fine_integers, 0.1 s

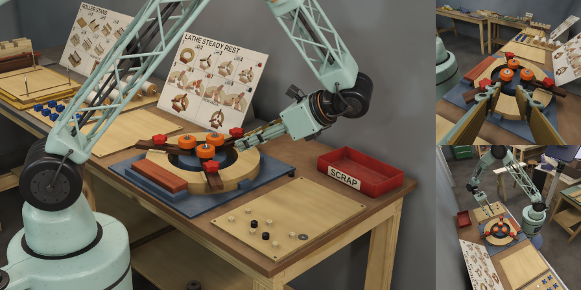R -102 -514 136, 80 23 -55, 29 -96 1, 39. Camera -1154 538 827, 67 -60 -43, -67 -74 -1
-10216,-51394,13641,-26305,-3946,-14139,3921

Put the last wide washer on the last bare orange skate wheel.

-15362,-50402,12641,-26047,-4436,-13910,3918
